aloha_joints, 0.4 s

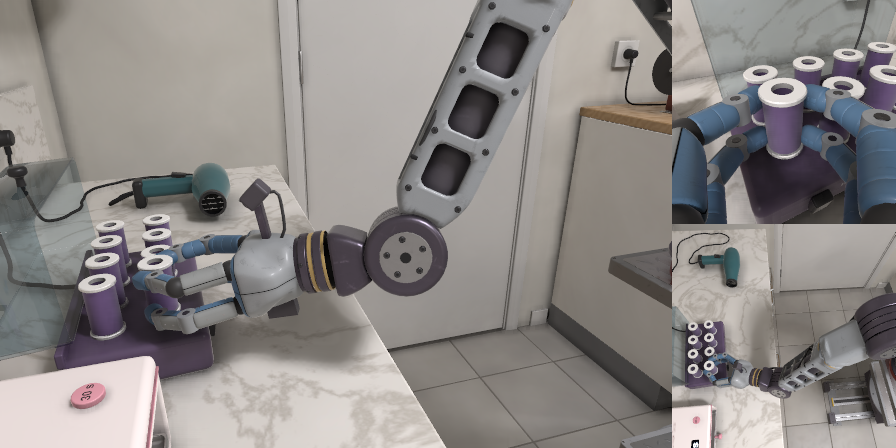R joints -5 45 109 29 -56 78, 1070 -35 907, 93 -33 -18, -33 -94 0, 23, tips 18 -20 146, 18 19 145, -18 20 146, -18 -20 146. Torso joints 320. Camera 1005 436 1146, -23 -90 -37, -97 26 -2
[-0.089, 0.787, 1.900, 0.511, -0.984, 1.354, 0.18, 0.018, -0.020, 0.146, 0.018, 0.019, 0.145, -0.018, 0.020, 0.146, -0.018, -0.020, 0.146, 0.320]

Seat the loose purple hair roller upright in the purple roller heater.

[-0.089, 0.812, 1.894, 0.504, -1.002, 1.366, 0.06, 0.018, -0.012, 0.143, 0.018, 0.008, 0.142, -0.018, 0.007, 0.141, -0.018, -0.007, 0.141, 0.320]
